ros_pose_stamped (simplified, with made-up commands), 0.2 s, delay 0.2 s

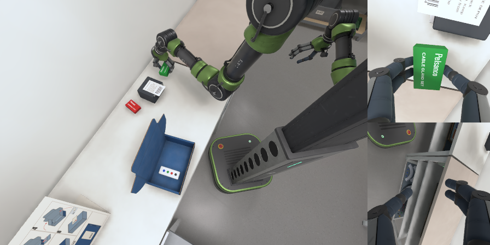R 361 -223 173, 13 58 -81, 12 80 59, 60, tips 0 -39 145, 12 38 147, -12 38 147. L 475 499 125, 3 -12 -99, 51 86 -9, 46, tips 0 32 145, 12 -32 147, -12 -32 146. Base. Camera -255 476 903, 42 -3 -91, -16 -99 -4
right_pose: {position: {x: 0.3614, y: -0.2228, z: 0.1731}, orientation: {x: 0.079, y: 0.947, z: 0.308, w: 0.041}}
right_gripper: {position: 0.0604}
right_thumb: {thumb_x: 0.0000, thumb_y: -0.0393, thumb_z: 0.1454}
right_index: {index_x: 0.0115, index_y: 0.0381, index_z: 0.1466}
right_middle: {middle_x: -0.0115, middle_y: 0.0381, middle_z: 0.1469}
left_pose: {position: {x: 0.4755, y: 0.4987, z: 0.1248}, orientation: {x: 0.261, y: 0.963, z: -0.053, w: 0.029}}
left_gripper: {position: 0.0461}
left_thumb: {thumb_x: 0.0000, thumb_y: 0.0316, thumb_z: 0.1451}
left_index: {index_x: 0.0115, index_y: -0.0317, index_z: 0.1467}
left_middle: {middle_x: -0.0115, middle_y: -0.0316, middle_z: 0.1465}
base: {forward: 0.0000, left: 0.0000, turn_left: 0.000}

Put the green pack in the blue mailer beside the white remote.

right_pose: {position: {x: 0.3614, y: -0.2227, z: 0.1732}, orientation: {x: 0.079, y: 0.947, z: 0.309, w: 0.041}}
right_gripper: {position: 0.0610}
right_thumb: {thumb_x: 0.0000, thumb_y: -0.0390, thumb_z: 0.1453}
right_index: {index_x: 0.0115, index_y: 0.0385, index_z: 0.1466}
right_middle: {middle_x: -0.0115, middle_y: 0.0385, middle_z: 0.1469}
left_pose: {position: {x: 0.3673, y: 0.4834, z: 0.1825}, orientation: {x: 0.106, y: 0.986, z: -0.122, w: 0.047}}
left_gripper: {position: 0.0311}
left_thumb: {thumb_x: 0.0000, thumb_y: 0.0215, thumb_z: 0.1427}
left_index: {index_x: 0.0115, index_y: -0.0229, index_z: 0.1449}
left_middle: {middle_x: -0.0115, middle_y: -0.0232, middle_z: 0.1447}
